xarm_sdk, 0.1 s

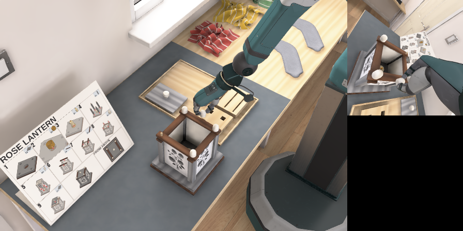R 427 -387 225, -10 -15 -98, 83 -56 0, 7, tips 15 32 124, 15 63 125, 7 45 64. Base. Camera 1123 52 1197, -49 -40 -77, -63 78 -1
arm.set_servo_cartesian([427.4, -386.5, 225.1, 180.0, 10.2, 56.3])
arm.set_gripper_position(61)
arm.move_thumb(15.1, 31.8, 124.0)
arm.move_index(15.3, 62.7, 125.3)
arm.move_middle(6.5, 44.7, 64.1)
base.move(0.0, 0.0, 0.0)

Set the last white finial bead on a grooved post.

arm.set_servo_cartesian([476.5, -407.6, 234.0, 180.0, 10.2, 58.3])
arm.set_gripper_position(0)
arm.move_thumb(15.2, 35.6, 122.9)
arm.move_index(15.7, 58.3, 124.3)
arm.move_middle(6.5, 44.1, 65.3)
